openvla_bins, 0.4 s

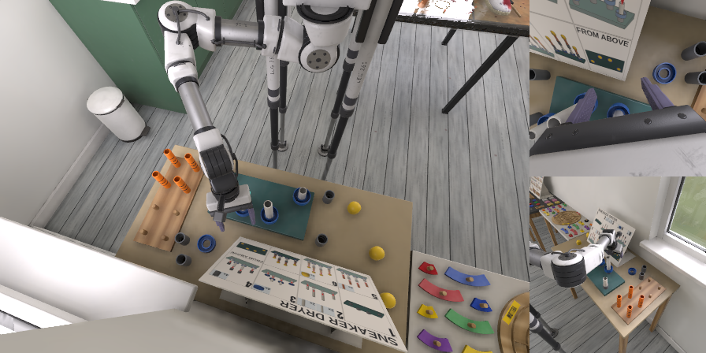R -79 134 697, 14 74 65, -98 22 -4, 80. Base. Camera 815, -6 -43 -90

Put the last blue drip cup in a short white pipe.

81 160 136 174 109 118 184 128 128 128
